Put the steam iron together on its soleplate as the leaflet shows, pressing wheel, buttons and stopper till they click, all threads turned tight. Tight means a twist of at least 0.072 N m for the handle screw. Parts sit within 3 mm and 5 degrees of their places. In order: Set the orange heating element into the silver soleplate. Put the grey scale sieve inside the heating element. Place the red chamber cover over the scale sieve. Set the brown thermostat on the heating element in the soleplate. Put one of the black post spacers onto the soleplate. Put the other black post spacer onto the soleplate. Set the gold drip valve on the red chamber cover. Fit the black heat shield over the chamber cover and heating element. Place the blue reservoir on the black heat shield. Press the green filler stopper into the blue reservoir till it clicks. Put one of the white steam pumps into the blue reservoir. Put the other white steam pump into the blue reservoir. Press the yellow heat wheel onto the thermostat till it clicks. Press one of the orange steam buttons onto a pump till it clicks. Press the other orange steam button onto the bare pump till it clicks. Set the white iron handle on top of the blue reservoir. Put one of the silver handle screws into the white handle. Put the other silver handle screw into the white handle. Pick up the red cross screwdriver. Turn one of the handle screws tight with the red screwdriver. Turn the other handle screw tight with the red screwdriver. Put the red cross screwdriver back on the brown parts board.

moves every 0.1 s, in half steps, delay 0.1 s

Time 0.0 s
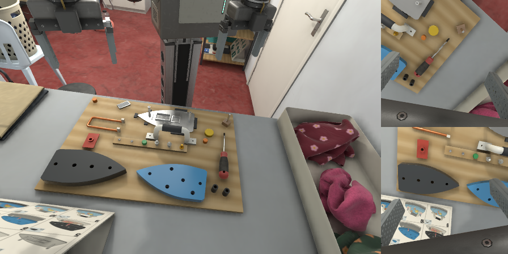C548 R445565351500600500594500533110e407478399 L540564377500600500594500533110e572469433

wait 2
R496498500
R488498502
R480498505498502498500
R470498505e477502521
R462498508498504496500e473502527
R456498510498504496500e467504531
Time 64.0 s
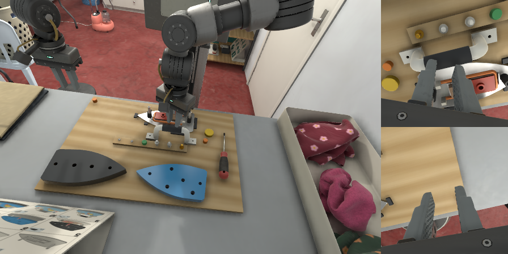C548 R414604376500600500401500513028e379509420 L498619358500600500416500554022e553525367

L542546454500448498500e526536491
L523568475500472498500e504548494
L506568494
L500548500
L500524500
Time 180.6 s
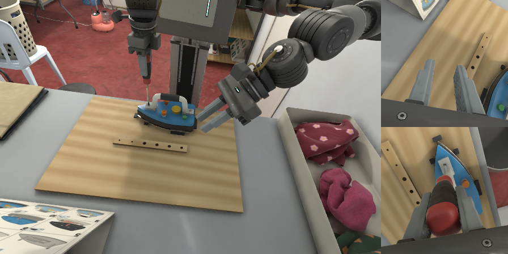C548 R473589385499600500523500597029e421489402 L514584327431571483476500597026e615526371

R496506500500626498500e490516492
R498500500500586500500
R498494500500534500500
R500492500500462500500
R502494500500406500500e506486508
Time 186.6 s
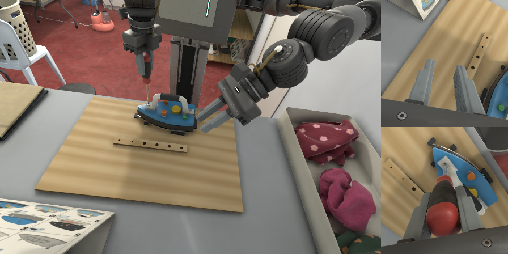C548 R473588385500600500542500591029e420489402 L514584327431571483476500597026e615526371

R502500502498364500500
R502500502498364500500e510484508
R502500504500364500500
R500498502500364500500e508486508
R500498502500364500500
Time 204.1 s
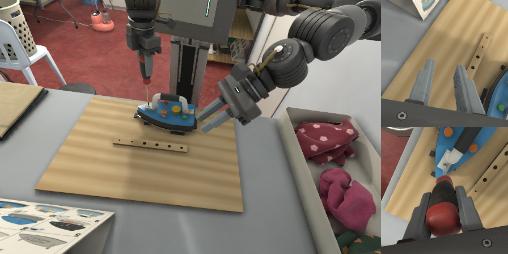C548 R472590385500600499565500424029e429479408 L514584327431571483476500597026e615526371

hold
R498504502500540500500
R500504502502578500500e496508496
R500504502502606500500
R500504502502608500500
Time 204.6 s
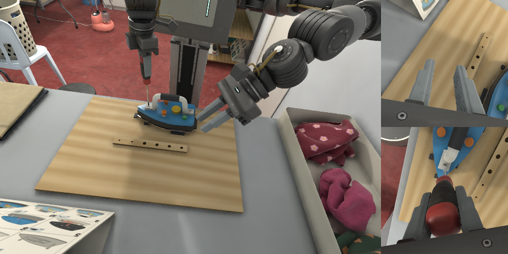C548 R472590385500600500539500408029e428480407 L514584327431571483476500597026e615526371

R500504502500610500500e494510490
R500504502502610500500
R502504502502610500500
R502504502502610500500e496510494
R502504502502608500500
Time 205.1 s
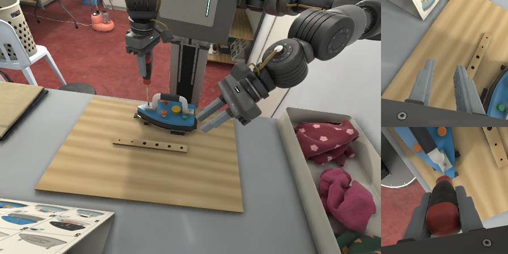C548 R473590386500600500454500411029e426482406 L514584327431571483476500597026e615526371

R502504502502608500500
R502504500502608500500
R502504500502606498500e494510492
R500504500502584498500
R502504500500560498500
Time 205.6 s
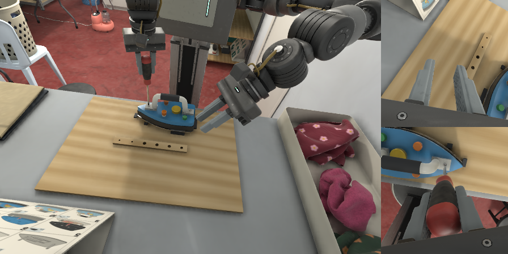C548 R473590385500600500403500475029e425484405 L514584327431571483476500597026e615526371

R502504500500544500500
R502504500502538500500
R500504500502538498500
R500504500500538498500
R500504500500538498500
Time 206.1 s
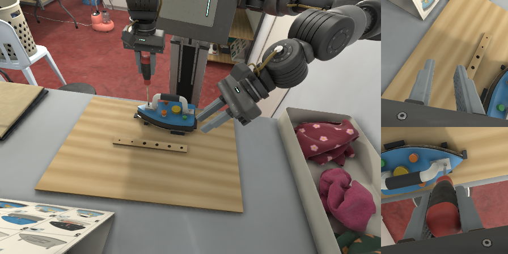C548 R473590385499600500400499509029e425485404 L514584327431571483476500597026e615526371

R502504500500538498500
R502504500502538498500
R502504500502538498500e498504498
R500504500502538498500
R500504500500538498500
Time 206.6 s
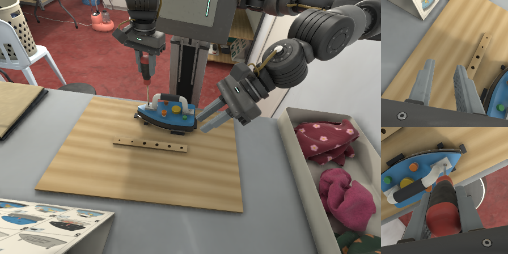C548 R473590385499600500406500535029e424485403 L514584327431571483476500597026e615526371

R502504500500538498500
R502504500500538500500
R502504500500538498500
R500504500500538498500
R500504498500538498500
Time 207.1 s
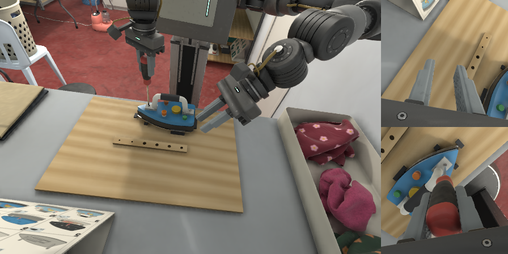C548 R473590385499600500422500562029e424486403 L514584327431571483476500597026e615526371

R500504498502538498500
R500504498500538498500e500504498
R500504500500538500500
R502504500500538500500
R502504500500538500500
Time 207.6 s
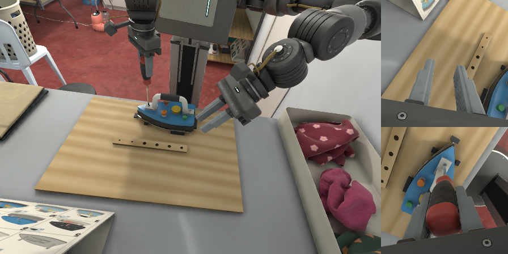C548 R473590385500600500443500582029e423487403 L514584327431571483476500597026e615526371

R500500500500490500500
hold
hold
hold
hold
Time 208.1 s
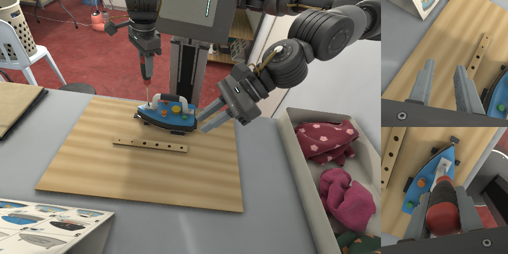C548 R473590385500600500441500581029e423487403 L514584327431571483476500597026e615526371

R500490500
R500478500500500498500
R500460500
R500444500e495464530
R500424500500496500500e498450542
R504412500500488500500
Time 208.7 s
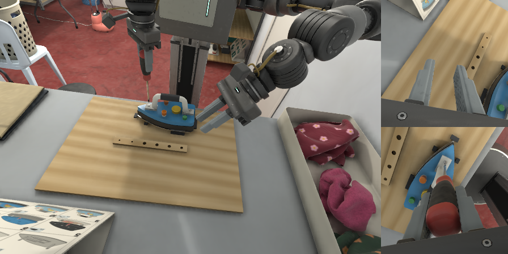C548 R473584385501600500441500581029e421483406 L514584327431571483476500597026e615526371

R518422499500456500500
R532442499500420500500
R544470498500392500500e547474516
R546488496500382500500e552480510
R548498496498378500500
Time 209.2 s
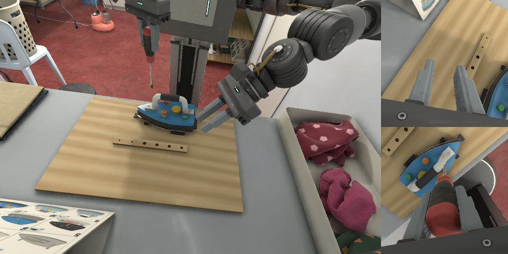C548 R477569385500600500417500556029e426473414 L513584327431571483476500597026e615526371

R546500496498378500500
R546500498498378500500
R546500498500378500500e552490506
R546498498500380500500e552488510
R546500496500378500500e553488512
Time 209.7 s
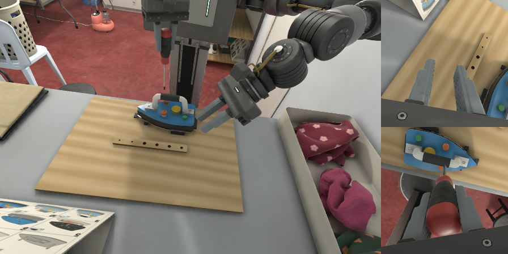C548 R489568384500600500412500453029e438471415 L514584327431571483476500597026e615526371

R546498496500380498500e553490512
R546500498500380498500
R546498498500378498500
R546500498500378500500
R546500496500380500500
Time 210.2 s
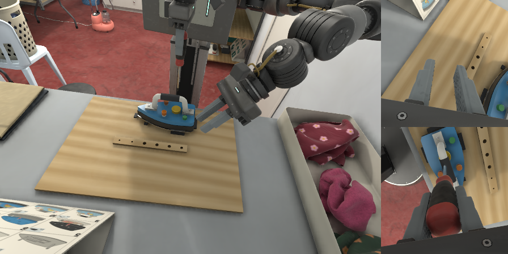C548 R500568383500600500491500400029e451469418 L514584327431571483476500597026e615526371

R546502496500380500500e546504506
R544512496500384500500e538514492
R540526498500394498500e531524481
R528550499500424498500e521538463
R516566499500456498500e506550450
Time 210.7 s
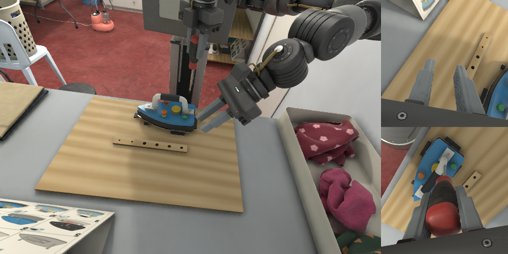C548 R511570382500600500576501434029e461471418 L514584327431571483476500597026e615526371

R506566500e498552446
R500550500498496500500e498540462
R498526500
hold
R500500500500500500500
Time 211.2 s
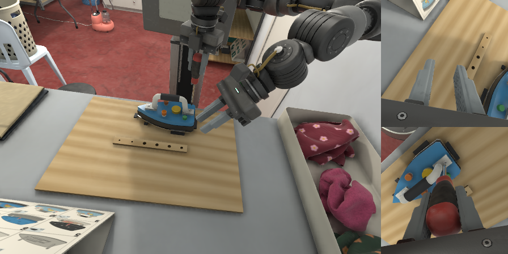C548 R513583382500600500587500450029e462480408 L514584327431571483476500597026e615526371

R500498500
hold
R500504500500488500500
R500514498500464500500e504510492
R500522498500444500500e503518486
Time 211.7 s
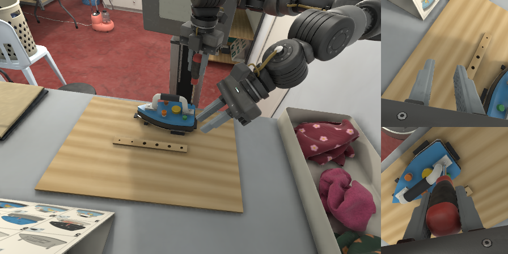C548 R513583382500600500588500452029e462480408 L514584327431571483476500597026e615526371

R500526498500434500500e506516488
R500524500500446500500
R500522500
R500516502500490500500
hold
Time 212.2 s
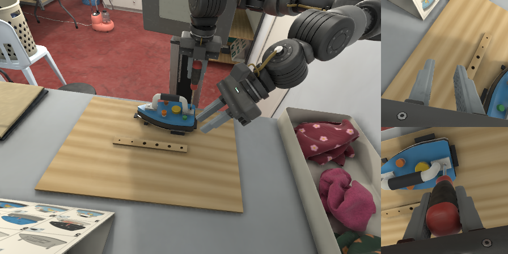C548 R513589382500600500600500491029e463483406 L514584327431571483476500597026e615526371

hold
R500506500
hold
R500506500500508500500
R498506502500546500500
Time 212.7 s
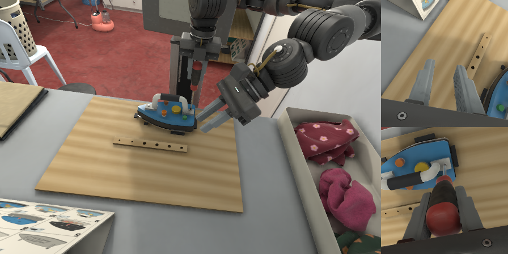C548 R513589382500600500600500492029e464484406 L514584327431571483476500597026e615526371

R498506502500592500500
R498506502500622500500
R498506502502630500500
R498506502502630500500
R500506502502632500500
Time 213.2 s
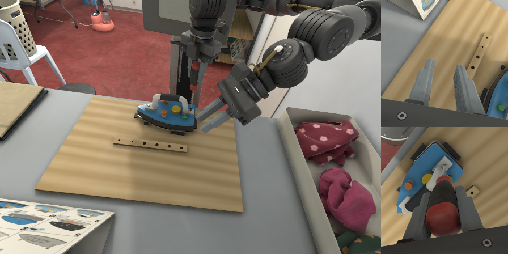C548 R513589382500600500572500431029e461487402 L514584327431571483476500597026e615526371

R500506502502632500500
R500506502502634500500e487526481
R500506502500632500500
R500506502500632500500
R502506502500632500500
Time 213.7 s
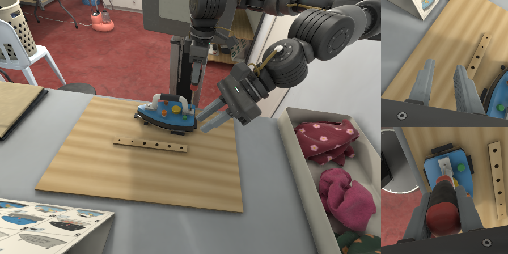C548 R513589382500600500485500401029e458493398 L514584327431571483476500597026e615526371

R502506500502632498500
R502506500502632498500
R500506500502632498500
R502506500502632498500e493526486
R502506500502630498500e498512494
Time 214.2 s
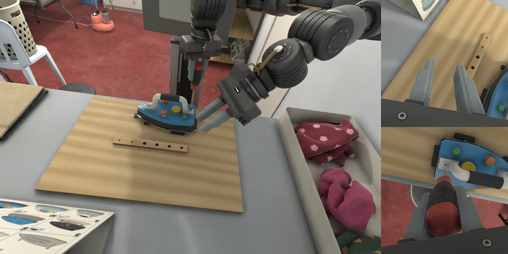C548 R513589382500600500403500474029e456500393 L514584327431571483476500597026e615526371

R502506498502632500500e500506498
R502506500500634500500e500508496
R500506498500632500500e500504498
R500506498500632500500
R500506498500632498500e498500500
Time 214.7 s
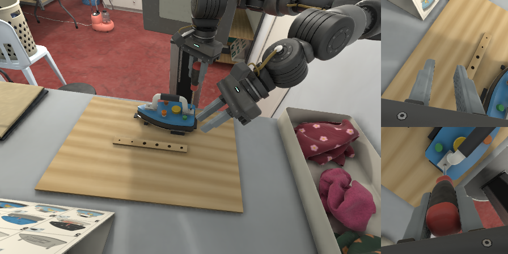C548 R514589382500600499430500571029e456501393 L514584327431571483476500597026e615526371

R498506498500632498500
R498506498500632498500e498498500
R498506498500632500500e498502498
R500506498500632500500
R498504498500624500500
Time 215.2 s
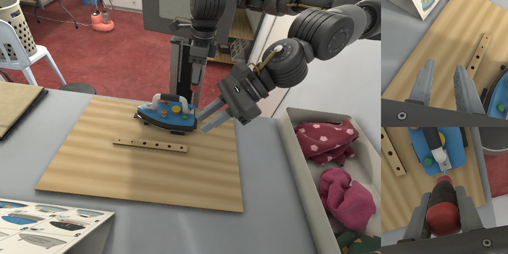C548 R513589382500600500518500598029e455501393 L514584327431571483476500597026e615526371

R498498498500584500500
R498492498500532498500
R500490500500462500500
R502492502498406500500
R502498504500374500500
